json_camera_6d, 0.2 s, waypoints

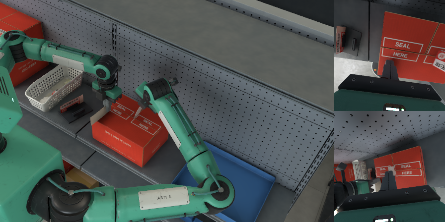R -85 -32 1351, -27 16 95, 68 73 7, 0. L -240 -13 1441, -9 71 70, 83 44 -34, 0. Base. Camera 1182, 9 -70 -71
{"right": {"position": [-0.085, -0.032, 1.351], "rotation": [0.677, -0.670, 0.304, 0.685, 0.725, 0.072], "gripper": 0.000}, "left": {"position": [-0.240, -0.013, 1.441], "rotation": [0.550, -0.553, 0.626, 0.830, 0.444, -0.338], "gripper": 0.000}, "base": [0.000, 0.000, 0.000]}

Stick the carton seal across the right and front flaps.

{"right": {"position": [-0.085, -0.032, 1.352], "rotation": [0.681, -0.667, 0.303, 0.681, 0.728, 0.071], "gripper": 0.000}, "left": {"position": [-0.240, -0.012, 1.440], "rotation": [0.551, -0.556, 0.622, 0.830, 0.444, -0.338], "gripper": 0.000}, "base": [0.000, 0.000, 0.000]}
